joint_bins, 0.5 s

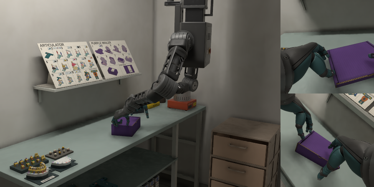R joints 2 11 -64 105 148 75 -116, 343 63 115, 11 1 -99, 99 8 11, 70, tips 15 -12 123, 16 101 125, 6 44 77, -10 40 66. L joints -1 53 -45 110 7 -35 83, 413 203 84, 4 -42 -91, -98 -17 4, 52, tips 21 -13 124, 25 -80 125, 6 -80 125, -10 -40 65. Torso joints 588. Base. Camera -300 1972 671, 31 -93 -20, -95 -32 0

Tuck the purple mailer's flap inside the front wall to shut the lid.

116 157 132 150 77 132 161 109 128 148 129 128 113 130 128 128 128 128 128 128 151 144 114 136 168 132 101 150 128 130 128 128 126 128 128 126 127 128 128 129 128 128 128 128
